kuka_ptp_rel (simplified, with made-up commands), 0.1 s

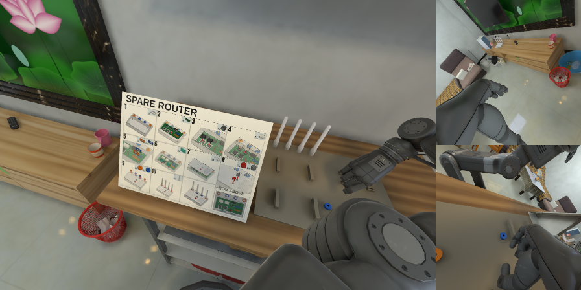R joints 100 133 -100 89 122 -99 -129, 59 -596 62, 15 -1 -99, 13 99 1, 19, tips 17 23 106, 17 71 107, 6 43 74, -10 40 66, -22 39 60. L joints 85 103 -32 127 99 -96 37, 296 417 328, 0 0 -100, -98 -17 0, 96, tips 15 12 123, 21 -106 124, 4 -106 125, -13 -107 122, -28 -104 102. Torso joints 219. Base. Head -39 40. Camera 110 -54 528, 52 -48 -71, -63 -77 7

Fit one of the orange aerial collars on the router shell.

R: PTP_REL {A1 -1.42, A2 0.88, A3 -0.89, A4 -3.01, A5 -0.19, A6 -1.02, A7 -5.89}
R: GRIP(19.2)
L: PTP_REL {A1 -0.05, A2 0.13, A3 -0.29, A4 0.10, A5 -0.08, A6 0.28, A7 -0.01}
SET_torso({t1 0.9})
